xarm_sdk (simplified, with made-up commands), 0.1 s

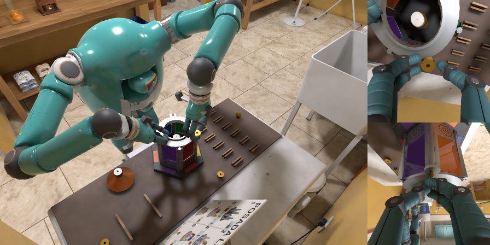R 437 -99 185, 0 68 -74, -100 0 -1, 0, tips 0 -4 145, 12 2 145, -12 3 146. L 494 -5 187, 0 0 -100, -18 98 0, 26, tips 0 22 145, 12 -21 146, -12 -21 147. Base. Camera 847 -362 777, -51 44 -74, 65 76 0
right.set_servo_cartesian([437.5, -98.6, 184.6, -179.4, 42.6, -89.4])
right.set_gripper_position(0)
right.move_thumb(0.0, -4.1, 144.6)
right.move_index(11.5, 1.7, 145.0)
right.move_middle(-11.5, 2.7, 146.0)
left.set_servo_cartesian([494.5, -4.6, 186.7, 180.0, 0.1, -169.5])
left.set_gripper_position(176)
left.move_thumb(0.0, 22.4, 145.4)
left.move_index(11.5, -20.7, 146.2)
left.move_middle(-11.5, -20.9, 146.7)
base.move(0.0, 0.0, 0.0)

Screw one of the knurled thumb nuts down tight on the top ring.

right.set_servo_cartesian([437.4, -98.9, 178.3, -180.0, 42.1, -89.8])
right.move_thumb(0.0, -0.8, 143.4)
right.move_index(11.5, -0.1, 144.9)
right.move_middle(-11.5, -0.3, 144.7)
left.set_servo_cartesian([495.3, -4.8, 185.3, 179.9, 0.1, -169.5])
left.set_gripper_position(175)
left.move_thumb(0.0, 21.7, 145.4)
left.move_index(11.5, -20.8, 146.2)
left.move_middle(-11.5, -21.0, 146.6)
base.move(-0.1, 0.0, 0.0)
